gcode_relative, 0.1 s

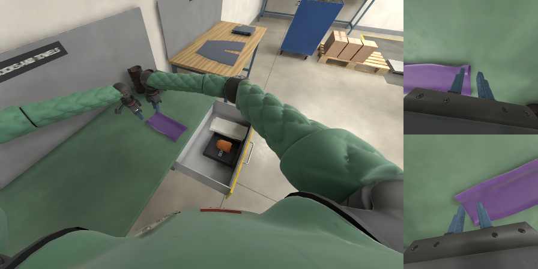R 854 205 268, -4 6 -100, -81 -58 0, 28. L 793 305 269, 8 -7 -99, 81 59 2, 28. Base. Head -8 54. Camera 140 -5 916, 57 -9 -81, -14 -99 1

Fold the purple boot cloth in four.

T1 G91 G1 X7.8 Y7.0 Z-1.4 A-0.3 B1.2 C4.1 S28.5
T2 G91 G1 X2.4 Y-2.4 Z-1.2 A-0.5 B1.0 C3.7 S28.1
